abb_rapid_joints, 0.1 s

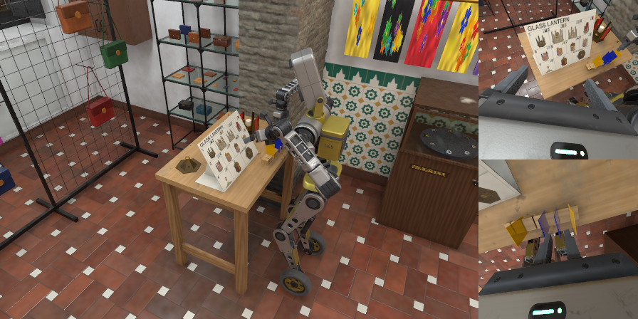R joints 100 58 -92 140 -82 90 88, 283 -180 169, 0 0 -100, -10 -100 0, 24. L joints 94 134 -40 132 -34 80 -22, 205 335 406, 66 -41 -63, -58 -81 -9, 110. Torso joints 431. Base. Camera -295 1506 1223, 36 -72 -59, -89 -45 -1
T_ROB_R: MoveAbsJ [99.6,57.5,-91.7,139.7,-81.7,90.3,87.8], vmax, fine, tool0;
T_ROB_R: g_MoveTo 23.8;
T_ROB_L: MoveAbsJ [93.9,133.7,-39.6,131.6,-34.4,80.4,-22.4], vmax, fine, tool0;
T_ROB_L: g_MoveTo 110.0;
Set_torso [431.4];
Set_base [0.0,0.0,0.0];

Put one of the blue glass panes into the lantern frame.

T_ROB_R: MoveAbsJ [98.4,57.5,-92.5,139.9,-83.3,89.5,88.0], vmax, fine, tool0;
